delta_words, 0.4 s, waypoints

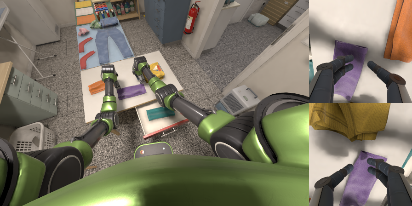R -131 748 609, 7 99 -10, 68 -12 -73, 32, tips 0 -25 145, 12 24 146, -12 24 147. L -324 747 545, 6 99 -11, -44 12 89, 32, tips 0 25 146, 12 -24 147, -12 -24 146. Base. Head -9 63. Camera 1639, 0 89 45, 100 0 0

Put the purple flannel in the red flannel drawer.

R right 1 down 52 near 2 open 1t500500500i500500500m500500500 L right 1 down 50 near 1 close 1t500500500i500500500m500500500 B500500500
